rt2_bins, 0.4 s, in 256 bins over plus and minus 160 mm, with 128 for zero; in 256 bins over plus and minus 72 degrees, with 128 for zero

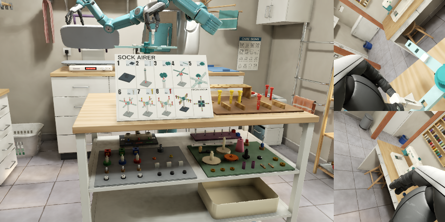R 389 -552 1311, 0 0 -100, 100 0 0, 96, tips 15 -12 123, 21 106 124, 4 106 125. L 467 225 1264, 12 17 -98, -87 48 -2, 7, tips 16 -31 124, 16 -61 126, 6 -45 63. Base. Camera 1560 1115 1208, -78 -56 -27, -59 81 2

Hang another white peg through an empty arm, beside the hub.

0 128 128 128 128 128 128 0 128 128 128 128 128 128 128 128 128 129 125 128 128 128 127 255 128 128 128 128 128 128 128 128 128 128 128 128
